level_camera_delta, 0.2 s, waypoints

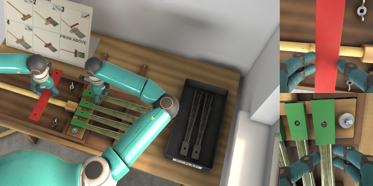R -121 1213 621, 4 100 -1, 30 0 96, 17, tips 0 -17 144, 12 17 146, -12 17 146. L -351 1186 619, -8 100 3, 95 9 -29, 33, tips 0 25 145, 12 -24 146, -12 -25 146. Base. Camera 1269, 3 88 47, 100 -4 0

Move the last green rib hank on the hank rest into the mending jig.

R499500500500500500485t500521491i500483493m500484494 L500500500500500500485t500485495i500513496m500511497 B500500500
